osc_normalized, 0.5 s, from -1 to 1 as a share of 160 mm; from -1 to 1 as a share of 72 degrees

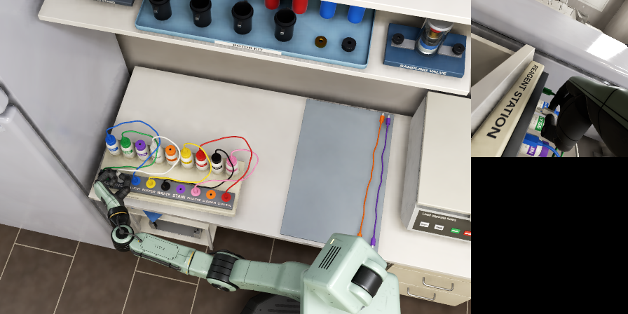R 503 673 846, 94 -26 -23, 29 95 11, 0, tips 23 42 126, 24 68 131, 8 54 76, -13 51 67. Base. Camera -177 210 2530, 41 4 -91, 6 -100 -2

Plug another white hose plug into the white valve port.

[-0.003, -0.010, -0.063, -0.017, -0.009, 0.000, 1.00, 0.000, 0.000, 0.000, 0.000, 0.000, 0.000, 0.000, 0.000, 0.000, 0.000, 0.000, 0.000, 0.000, 0.000, 0.000]
